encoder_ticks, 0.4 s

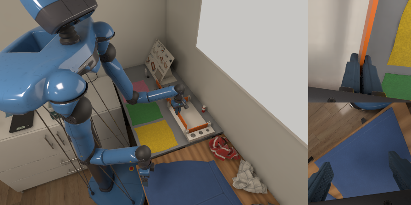R joints 6 -16 130 0 -114 -6, 320 -240 131, 0 0 -100, 0 100 0, 94. L joints 7 11 94 0 -105 107, 499 269 92, -1 -1 -100, -91 -41 1, 9. Torso joints 830. Base. Camera 434 -691 1133, -8 71 -70, 100 7 -4
2114,1866,3525,2048,753,1982,94,2133,2175,3112,2052,852,3266,9,830,0,0,2048

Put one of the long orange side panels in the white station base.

2114,1866,3524,2048,753,1982,94,2133,2173,3097,2052,869,3265,0,830,0,0,2048
